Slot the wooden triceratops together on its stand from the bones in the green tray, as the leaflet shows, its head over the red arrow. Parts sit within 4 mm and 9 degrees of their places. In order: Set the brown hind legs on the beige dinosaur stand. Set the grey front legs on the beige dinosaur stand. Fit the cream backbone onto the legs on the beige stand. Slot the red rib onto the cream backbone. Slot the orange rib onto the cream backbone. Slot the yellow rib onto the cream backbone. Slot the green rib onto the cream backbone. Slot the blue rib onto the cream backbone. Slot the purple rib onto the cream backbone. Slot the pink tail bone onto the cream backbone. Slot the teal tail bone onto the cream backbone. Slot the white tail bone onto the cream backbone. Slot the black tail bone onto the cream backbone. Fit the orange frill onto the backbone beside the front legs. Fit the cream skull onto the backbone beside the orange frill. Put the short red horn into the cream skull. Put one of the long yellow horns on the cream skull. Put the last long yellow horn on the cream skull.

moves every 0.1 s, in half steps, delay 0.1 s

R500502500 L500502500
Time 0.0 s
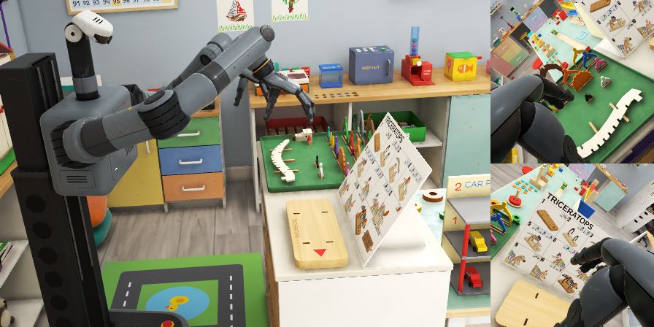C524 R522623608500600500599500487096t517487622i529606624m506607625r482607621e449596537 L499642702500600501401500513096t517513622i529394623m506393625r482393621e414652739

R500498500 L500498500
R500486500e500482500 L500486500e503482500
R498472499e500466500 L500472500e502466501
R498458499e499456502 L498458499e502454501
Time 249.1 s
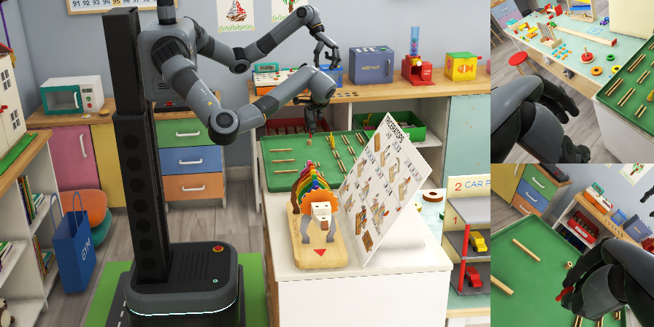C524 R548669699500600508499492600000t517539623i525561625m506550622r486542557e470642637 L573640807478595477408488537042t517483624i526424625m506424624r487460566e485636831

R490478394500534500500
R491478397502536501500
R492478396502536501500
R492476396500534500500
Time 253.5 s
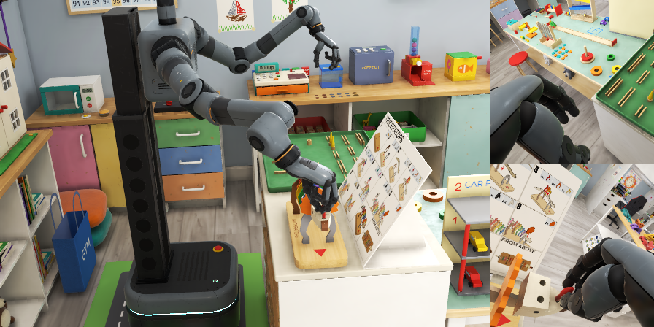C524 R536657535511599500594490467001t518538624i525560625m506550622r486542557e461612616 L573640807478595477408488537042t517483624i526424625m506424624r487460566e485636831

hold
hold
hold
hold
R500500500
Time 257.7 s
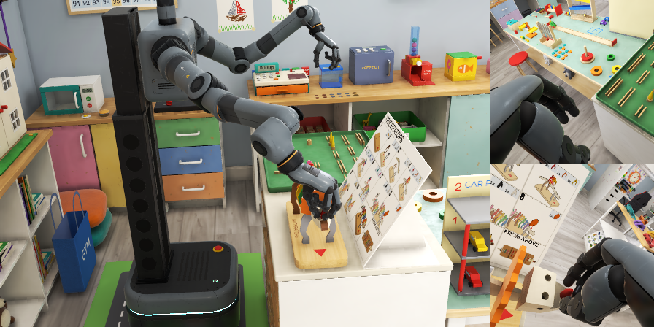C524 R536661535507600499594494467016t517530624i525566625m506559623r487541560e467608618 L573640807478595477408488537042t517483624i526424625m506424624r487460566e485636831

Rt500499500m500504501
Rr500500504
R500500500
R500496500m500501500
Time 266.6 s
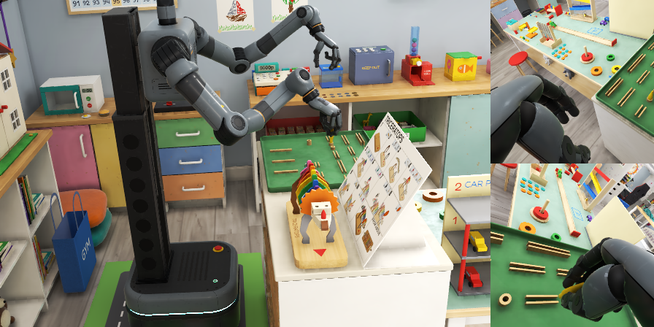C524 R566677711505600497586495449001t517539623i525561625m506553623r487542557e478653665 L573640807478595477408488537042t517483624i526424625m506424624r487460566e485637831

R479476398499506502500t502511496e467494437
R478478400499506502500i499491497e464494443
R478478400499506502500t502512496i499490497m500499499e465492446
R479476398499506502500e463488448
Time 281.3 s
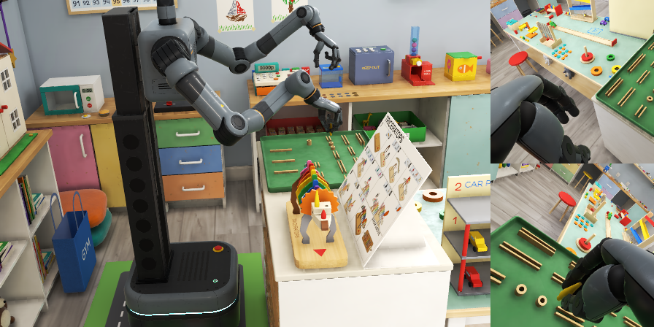C524 R568678722506600500600494492001t515537623i524558626m506549622r487542557e476653659 L573640807478595477408488537042t517483624i526424625m506424624r487460566e485637831

R484484396500516500500
R482482398500516500500
R482482398499516502500
R482482398499516502500
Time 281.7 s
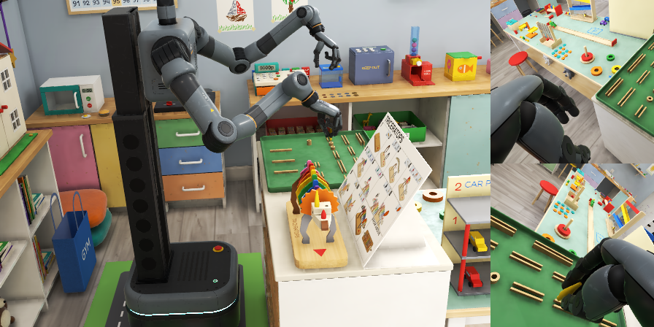C524 R564674699506600500598494481001t515537623i524558626m506549622r487542557e468652647 L573640807478595477408488537042t517483624i526424625m506424624r487460566e485637831

R482482398500516500500t505511496i499487495r500501500
R482482398500516500500e461484453
R481482397500518500500e462482455
R482482395500518500500
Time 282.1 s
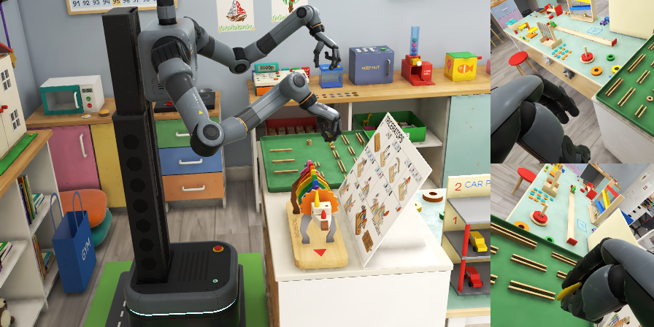C524 R561670680506600500595494471001t516536623i524558626m506549622r486543557e461651640 L573640807478595476408488537042t517483624i526424625m506424624r487460566e485636831

R482482398500516500500
R482482398499516502500
R482482398499516502500
R484482396500516500500
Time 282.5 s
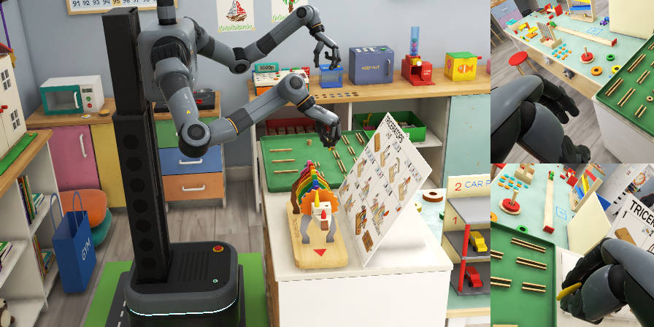C524 R557666657506600499591494459001t517536623i524558626m506549622r486543557e452647632 L573640807478595477408488537042t517483624i526424625m506424624r487460566e485637831

R482482395500516500500
R481482397500516500500e471478475
R481482397500516500500e475476476
R482482398500518500500e480478480
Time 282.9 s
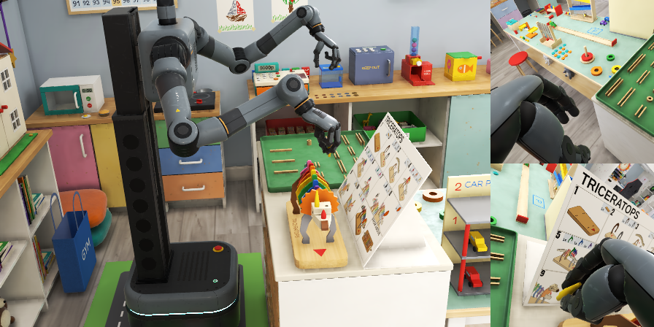C524 R553661632506600499585495447001t517536623i524558626m506549622r486543557e444643626 L573640807478595477408488537042t517483624i526424625m506424624r487460566e485637831

R482482398500518500500
R482482398499516502500
R481482397499516502500
R481482397500516500500
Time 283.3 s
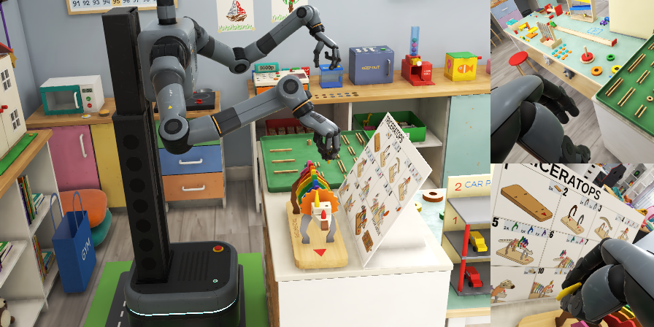C524 R550657610505600499577495437001t517536623i524558626m506549622r486543557e441639623 L573640807478595477408488537042t517483624i526424625m506424624r487460566e485636831

R481482397500516500500
R482482398500516500500
R484482396498516499500
R484482396498518499500e509470484
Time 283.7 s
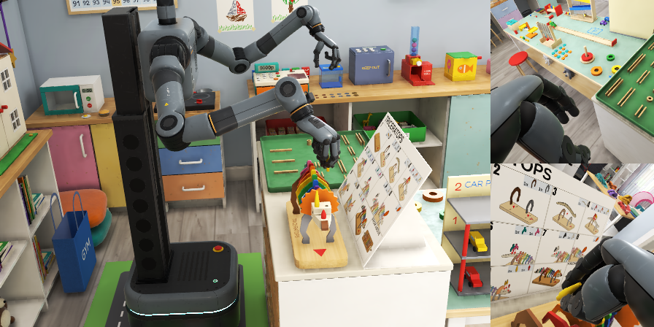C524 R546653587505600499569496428001t517536623i524558626m506549622r486543557e441635620 L573640807478595477408488537042t517483624i526424625m506424624r487460566e485636831

R481482397500518500500
R482480398500516500500
R482482398497516500500
R481482399497516500500
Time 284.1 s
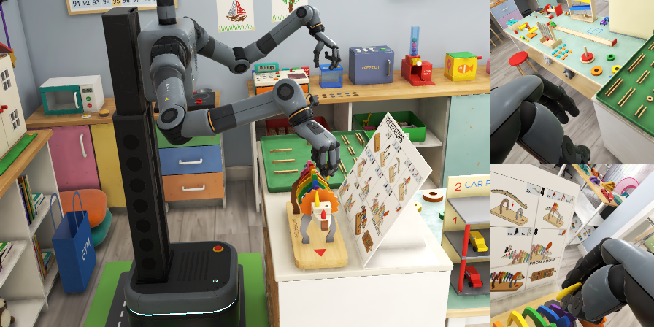C524 R542649565505600499560496420001t517536623i524558626m506549622r486543557e445629617 L573640807478595477408488537042t517483624i526424625m506424624r487460566e485636831

R483490403498516499500
R485502410500514500500
R490524441500510500500
R495536472
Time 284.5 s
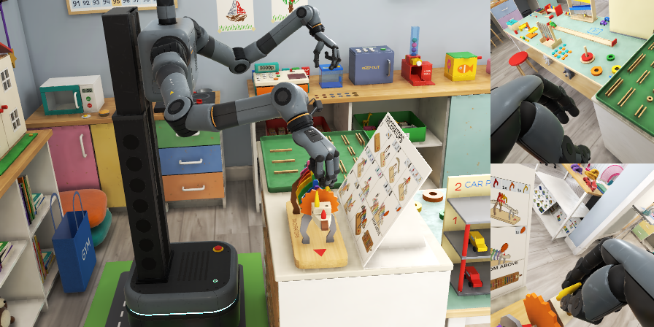C524 R539647545505600499551497414001t517536623i524558626m506549622r486543557e452623617 L573640807478595477408488537042t517483624i526424625m506424624r487460566e485636831

R498530493497502500500
R498512499
hold
R502502501
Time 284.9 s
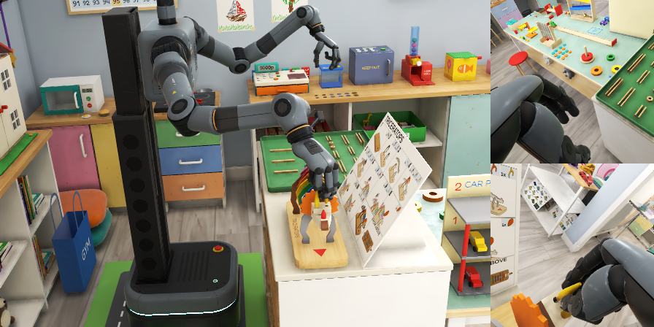C524 R538652543505600498550496413001t517536623i524558626m506549622r486543557e452624617 L573640807478595477408488537042t517483624i526424625m506424624r487460566e485636831

hold
R501508498499500502500
R501512498500500503500t503511497
R500512500
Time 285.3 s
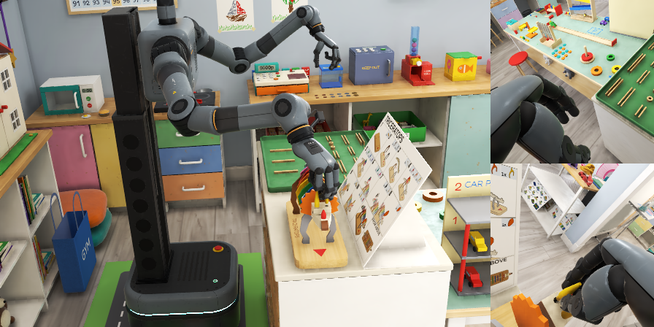C524 R538652543504600498550496413001t517536623i524558626m506549622r486543557e452624617 L573640807478595477408488537042t517483624i526424625m506424624r487460566e485636831

R500510500
R499508502
R499508502
hold
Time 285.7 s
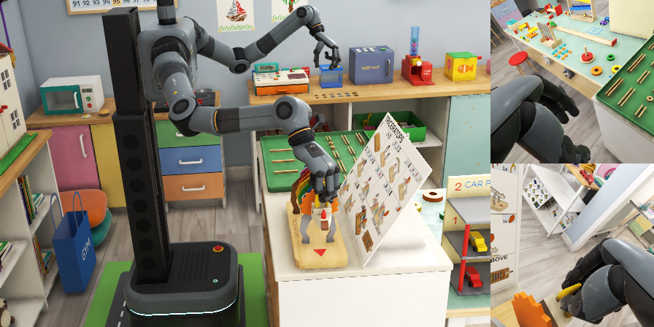C524 R538654543503600498550497413001t516536624i524558626m506549622r486543557e452625617 L573640807478595477408488537042t517483624i526424625m506424624r487460566e485636831

hold
hold
R500506500
R500508500
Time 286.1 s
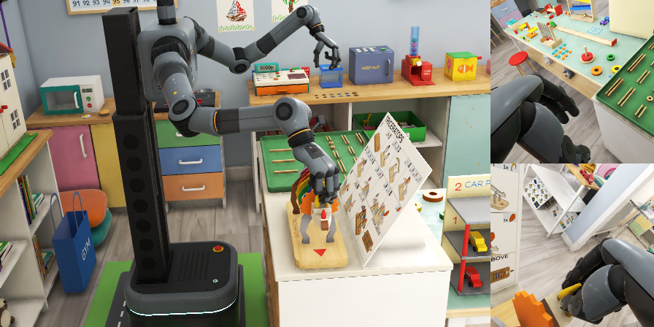C524 R538655543503600498550497413001t516536624i524558626m506549622r486543557e452625617 L573640807478595477408488537042t517483624i526424625m506424624r487460566e485636831

R500508500
R500508500
R498508499
R498506499
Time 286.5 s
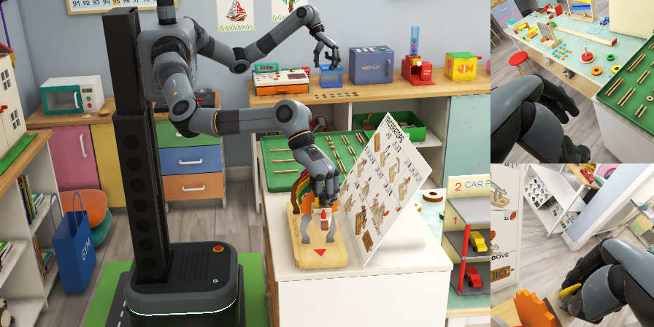C524 R538656543503600498550497413001t516536624i524558626m506549622r486543557e452625618 L573640807478595477408488537042t517483624i526424625m506424624r487460566e485636831

hold
hold
hold
hold
hold
